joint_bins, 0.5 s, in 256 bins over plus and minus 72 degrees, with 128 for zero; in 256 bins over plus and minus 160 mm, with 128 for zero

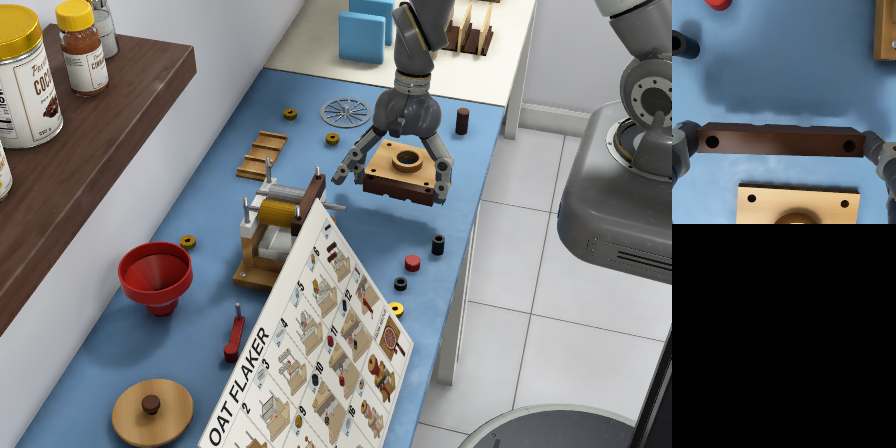R joints 21 41 -2 123 27 30 -63, 461 -101 66, 1 24 -97, 100 2 1, 122, tips 0 -75 176, 30 101 174, 0 70 178, -30 99 175. Torso joints 908. Base. Camera 89 1090 1098, 28 -68 -67, -93 -38 -1

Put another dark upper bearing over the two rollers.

94 111 107 127 128 141 189 178 128 128 128 128 128 128 128 128 127 128 125 129 128 128 128 128
